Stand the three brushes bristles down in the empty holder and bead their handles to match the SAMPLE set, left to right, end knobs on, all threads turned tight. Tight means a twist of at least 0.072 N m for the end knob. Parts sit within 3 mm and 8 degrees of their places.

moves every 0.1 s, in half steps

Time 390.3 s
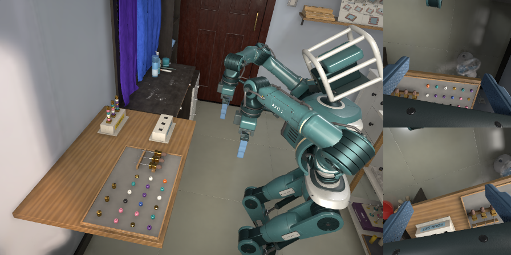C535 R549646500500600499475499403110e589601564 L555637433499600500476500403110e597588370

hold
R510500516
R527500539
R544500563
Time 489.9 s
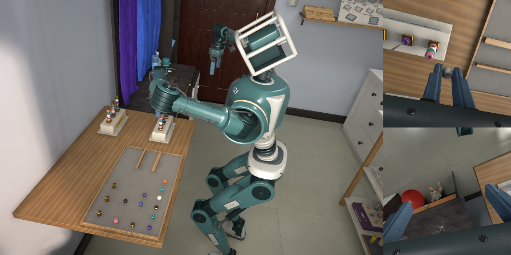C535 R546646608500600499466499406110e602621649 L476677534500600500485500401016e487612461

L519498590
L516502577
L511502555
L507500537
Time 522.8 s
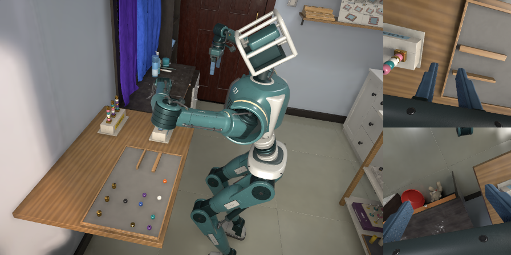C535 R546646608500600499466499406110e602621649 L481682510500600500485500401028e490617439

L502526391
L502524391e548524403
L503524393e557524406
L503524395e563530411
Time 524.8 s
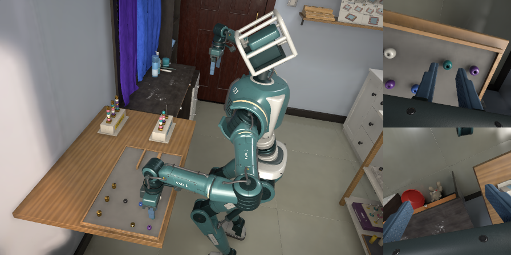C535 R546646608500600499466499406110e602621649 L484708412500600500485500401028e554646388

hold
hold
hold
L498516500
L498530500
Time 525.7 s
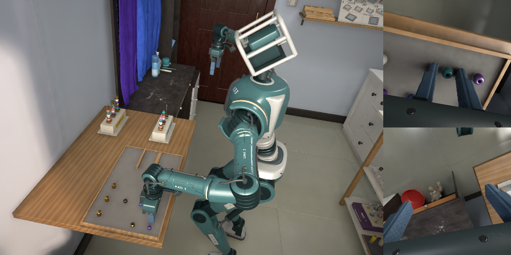C535 R546646608500600499466499406110e602621649 L484715412500600499485499401028e553645388

hold
L500500500502500500484
hold
hold
hold
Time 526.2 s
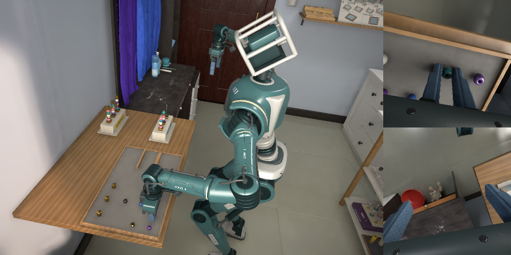C535 R546646608500600499466499406110e602621649 L484715412500600500485500401017e553645388

hold
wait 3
L499472510
L499448526
L501448558e484500502
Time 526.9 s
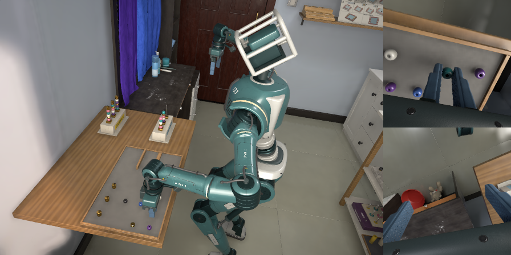C535 R546646608500600499466499406110e602621649 L483709415500600500485500401016e553645388

L501460589e462494505
L499466603e446484507
L501468605e435478512
L501466607500500500500e428472517
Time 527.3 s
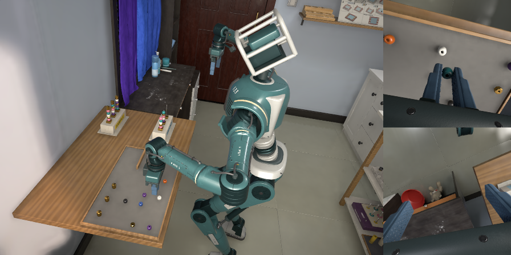C535 R546646608500600499466499406110e602621649 L483701436500600500485500401016e542642390

L501466605e420468524
L501468605
L501468605
L499468605
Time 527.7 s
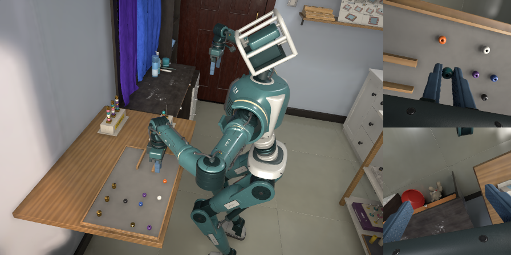C535 R546646608500600499466499406110e602620649 L483694459500600500485500401016e524634396

L499468607
L499468605e416450573
L501466605500500500500
L499466605
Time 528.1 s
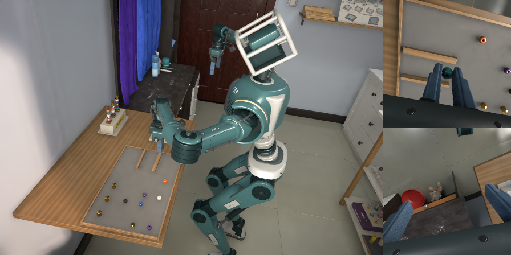C535 R546646608500600499466499406110e602620649 L483687482500600500485500401016e506624411

L499468605
L499470605
L499472607e454466599
L499476607e462468601
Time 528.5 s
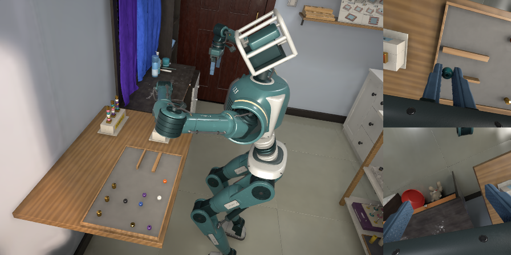C535 R546646608500600499466499406110e602620649 L483680506500600500485500401016e493616432

L499478607e469478605
L500484609e475486606
L500488609e483488607
L500492609
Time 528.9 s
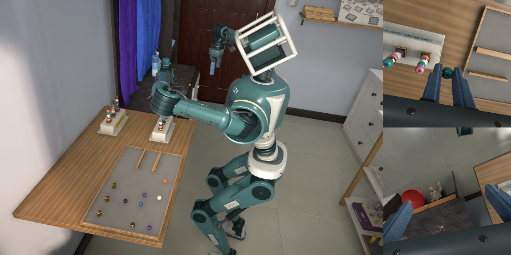C535 R546646608500600499466499406110e602621649 L483676530500600500485500401016e487612456

L500496609
L500500609
L500502609
L498502597e516510595
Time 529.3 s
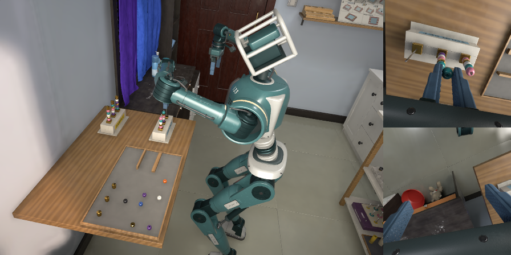C535 R546646608500600499466499406110e602621649 L483676554500600500485500401016e488614479

L498504581e520506580
L497504557
L499502536
L498500518
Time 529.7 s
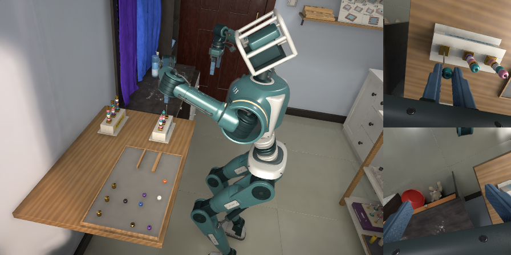C535 R546646608500600499466499406110e602621649 L483676567500600500485500401016e491615493

hold
hold
hold
hold
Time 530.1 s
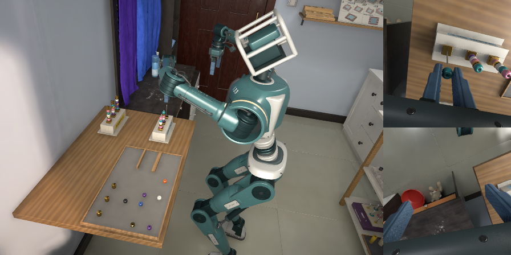C535 R546646608500600499466499406110e602621649 L483676568500600500485500401016e491615494

L500512500
L502524500
L502524500
L500518500
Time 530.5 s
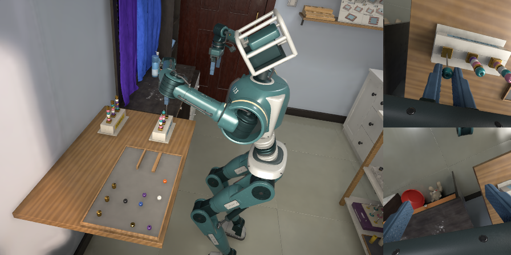C535 R546646608500600499466499406110e602621649 L483680568500600500485500401016e491617494

L500520500
L500528500
L500540500
L500552500
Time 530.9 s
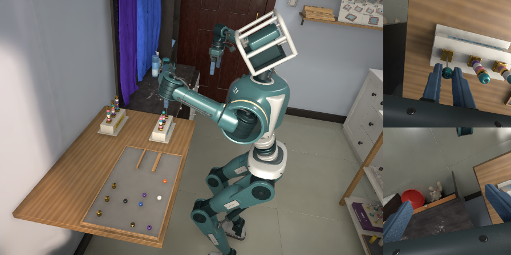C535 R546646608500600499466499406110e602621649 L483686568500600500485500401016e490621494

L500556500e499520504
L500552500
L502540500
L500528500
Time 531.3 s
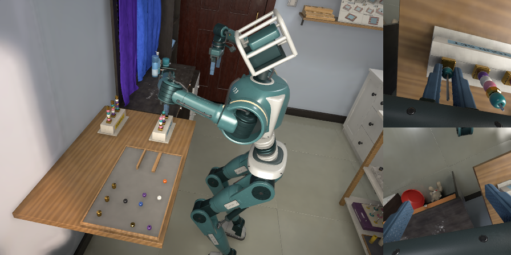C535 R546646608500600499466499406110e602621649 L483697568500600500485500401016e490625495

L500516500
hold
hold
hold
L500500500500500500512
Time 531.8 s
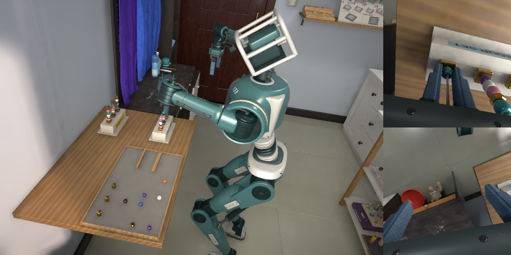C535 R546646608500600499466499406110e602621649 L483699568500600500485500401016e490627495

hold
hold
hold
hold
hold
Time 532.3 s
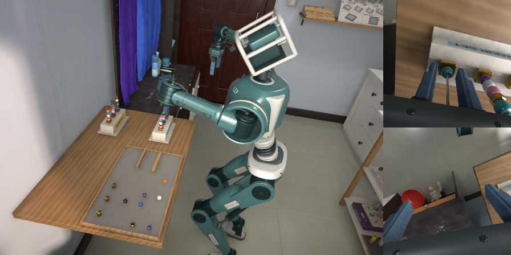C535 R546646608500600499466499406110e602621649 L483699568500600500485500401028e490627495

L512472497
L525444493
L536428479
L540426463
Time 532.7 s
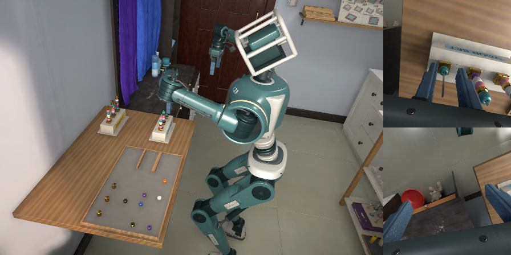C535 R546646608500600499466499406110e602621649 L488689566500600500485500401028e489621492

L524442433e490454435
L504466407e487462411
L490490392
L484506391
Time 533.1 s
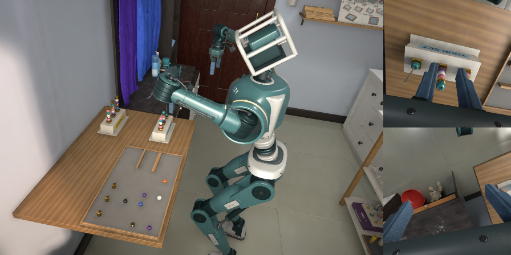C535 R546646608500600499466499406110e602621649 L490681548499600501485501401028e487613474

L482516391
L481522394e501508399
L481524394e510510400
L483524393e516514399
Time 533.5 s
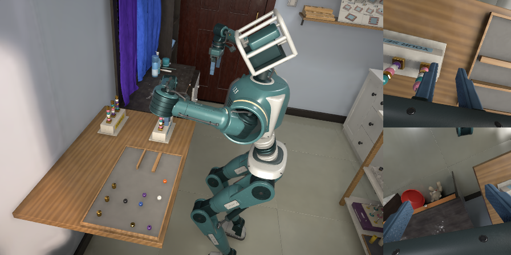C535 R546646608500600499466499406110e602621649 L486685525500600501485501401028e487615451

L483524395e522518401
L481524396e530520401
L481522396
L483522395
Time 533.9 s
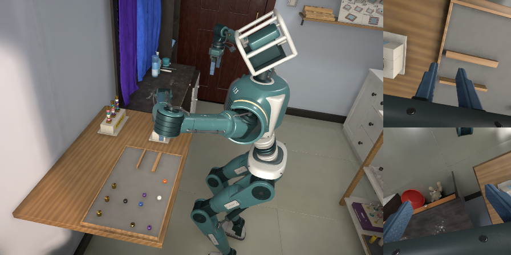C535 R546646608500600499466499406110e602621649 L482690502500600501485501401028e494620429

L481522396
L481524396
L483524395
L483524395
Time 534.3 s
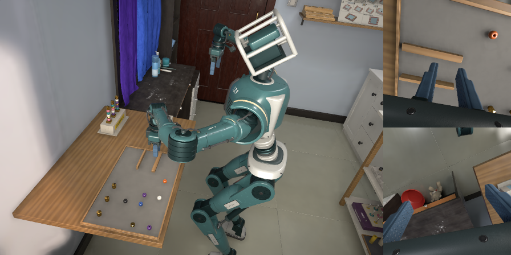C535 R546646608500600499466499406110e602621649 L479695478500600500485500401028e506627410

L481524398
L481524398
L481528400
L482534402
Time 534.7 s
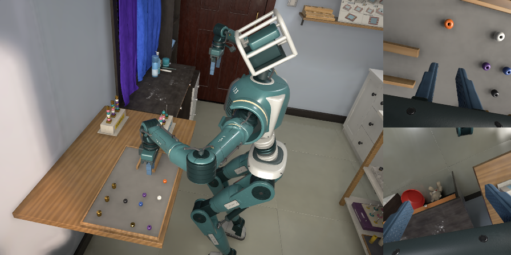C535 R546646608500600499466499406110e602621649 L475701456500600500485500401028e521634398

L483534415500500500500
L487530431
L492524449
L494516467
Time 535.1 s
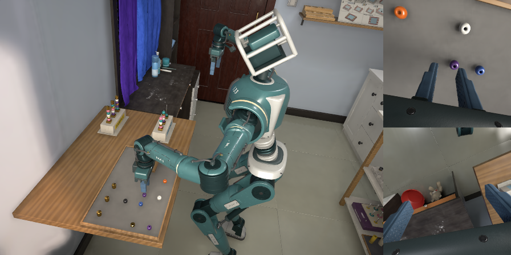C535 R546646608500600499466499406110e602621649 L472707440500600500485500401028e529637394

L496508482
hold
hold
hold
hold
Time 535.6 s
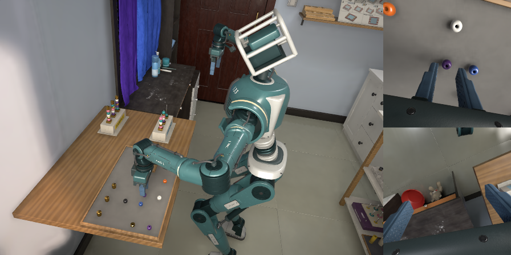C535 R546646608500600499466499406110e602621649 L472708438500600500485500401028e530638393

L500516502
L500530502
L500532502
L500524500
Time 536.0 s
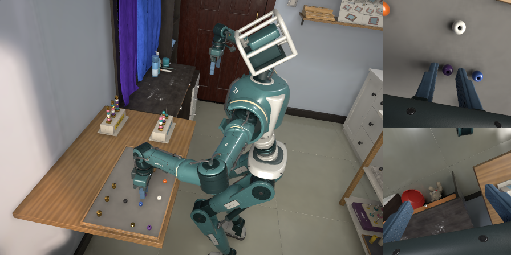C535 R546646608500600499466499406110e602621649 L472714438500600500485500401028e529637394

L502514500
hold
hold
L500500500500500500484
hold
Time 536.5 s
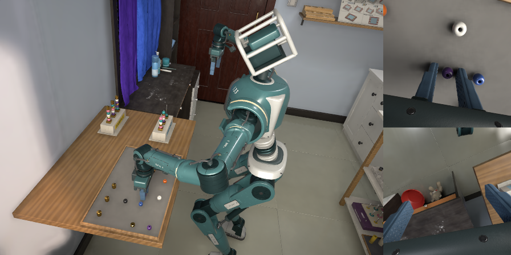C535 R546646608500600499466499406110e602621649 L472715438500600500485500401027e528638394

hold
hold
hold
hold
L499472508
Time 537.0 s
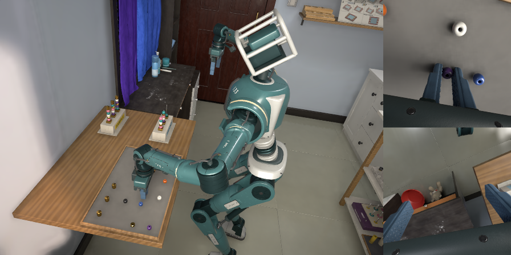C535 R546646608500600499466499406110e602621649 L472715438500600500485500401016e528638394

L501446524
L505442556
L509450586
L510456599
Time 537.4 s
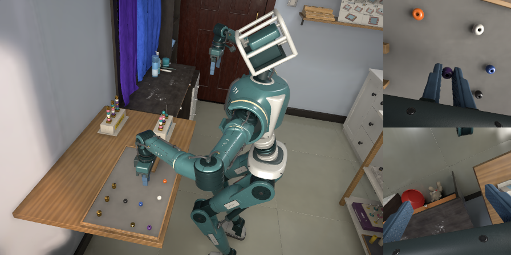C535 R546646608500600499466499406110e602621649 L473704450499600500485500401017e524636396

Re500500500 L511458601e435468542
L509460602
L509458602
L509460604
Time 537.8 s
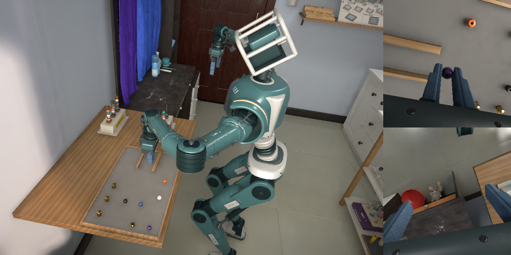C535 R546646608500600499466499406110e602621649 L475695472500600500485500401017e510629407

L509460602
L509460602e443464576
L509458602500500500500e448460583
L509460602e453466589
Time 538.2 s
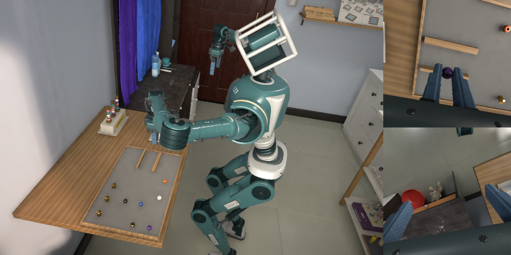C535 R546646608500600499466499406110e602621649 L476686495500600500485500401016e497621423

L509464604e459470590
L509470606e466472595
L510474608
L510478608
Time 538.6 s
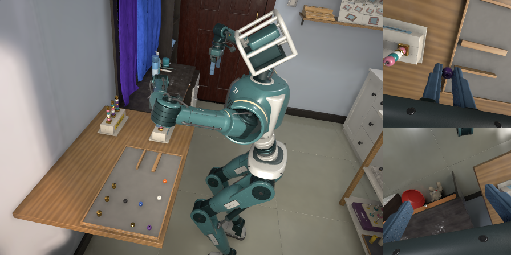C535 R546646608500600499466499406110e602621649 L478679518500600500485500401016e489615444

L510484608
L510490610e491490606
L510494610e499492607
L510498610e505500606
